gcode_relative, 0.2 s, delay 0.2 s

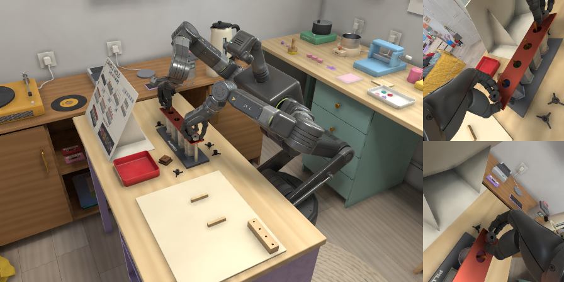R 522 -148 129, 0 0 -100, 8 -100 0, 28, tips 17 25 124, 24 67 125, 5 68 125, -10 43 56, -22 42 51. L 521 124 130, 0 0 -100, -87 50 0, 26, tips 15 -26 124, 24 -67 125, 6 -68 125, -10 -43 56, -22 -42 51. Base. Camera 1009 1128 878, -40 -72 -57, -88 48 0

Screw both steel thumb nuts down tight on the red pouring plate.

T1 G91 G1 X0.5 Y0.0 Z-0.8 A0.0 B0.2 C20.0 S36.7
T1 M100 (thumb) -0.3 1.2 -0.4
T1 M100 (index) 0.0 1.1 0.0
T1 M100 (middle) 1.0 0.2 0.0
T1 M100 (ring) 0.1 -0.9 3.8
T1 M100 (little) 0.8 -0.8 3.1
T2 G91 G1 X0.3 Y0.5 Z0.6 A0.1 B0.1 C20.4 S36.8
T2 M100 (middle) 1.0 0.5 0.0
T2 M100 (ring) 0.1 0.9 3.9
T2 M100 (little) 0.8 0.8 1.6
